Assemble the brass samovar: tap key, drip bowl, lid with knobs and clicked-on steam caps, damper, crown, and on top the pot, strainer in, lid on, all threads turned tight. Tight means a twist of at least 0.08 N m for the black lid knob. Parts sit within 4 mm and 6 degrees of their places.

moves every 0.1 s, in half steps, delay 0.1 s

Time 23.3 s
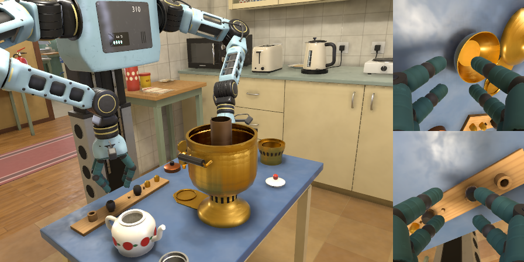C520 R438598422502600500408501460033t519476631i519525631m481525631r481475631e384503387 L517603474492587451486450415026t519521631i519479631m481479631r481521631e538512562

R473524483501480503500
hold
hold
hold
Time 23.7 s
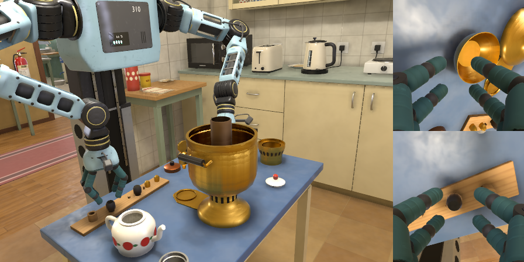C520 R434603419500600500414500449033t519476631i519525631m481525631r481475631e379504388 L517603474492587451486450415026t519521631i519479631m481479631r481521631e538512562

hold
hold
hold
R501498503 L496498502
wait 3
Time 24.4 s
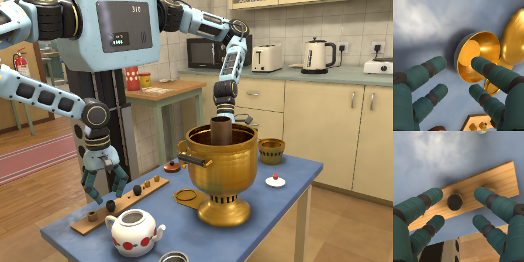C520 R434603419500600500414500449033t519476631i519525631m481525631r481475631e379504388 L517603474492587451486450415026t519521631i519479631m481479631r481521631e538512562

R499500502 L497514493
L495528485500502500500
L494540480
L493544477
L494538480
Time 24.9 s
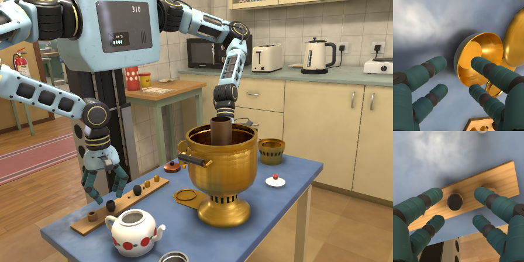C520 R434603419500600500414500449033t519476631i519525631m481525631r481475631e379504388 L517607472491587451485450415026t519521631i519479631m481479631r481521631e538514559

L494530484
L496518491
L498508496
hold
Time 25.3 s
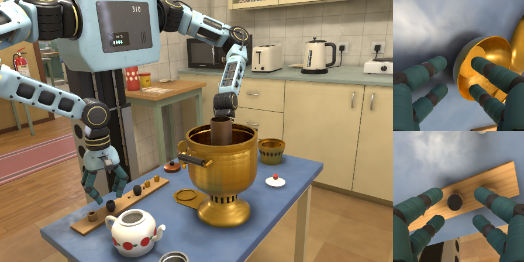C520 R434603419500600500414500449033t519476631i519525631m481525631r481475631e379504388 L516613469491587451485450415026t519521631i519479631m481479631r481521631e537518554

hold
Lt500495500i500505500m500505500r500495500
hold
Lt500495500i500505500m500505500
Lt500495500i500505500m500505500r500495500
